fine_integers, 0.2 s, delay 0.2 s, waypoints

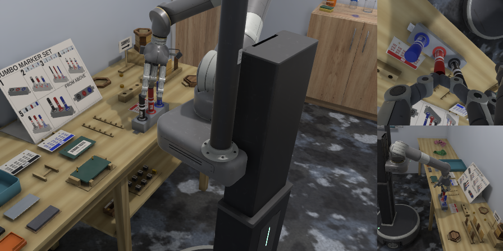R 542 -194 978, 10 15 -98, -75 67 3, 0, tips 0 -12 175, 30 105 172, 0 5 175, -30 100 174. Camera -494 801 1717, 53 -64 -55, -75 -66 4
54199,-19415,97754,-12147,27247,1511,0,0,-1161,17526,3034,10506,17171,0,498,17526,-3034,10020,17410

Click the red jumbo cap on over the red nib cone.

55922,-19508,101803,-12179,27356,1537,4700,0,-3381,17532,3034,12239,15898,0,3844,17801,-3034,12024,16152
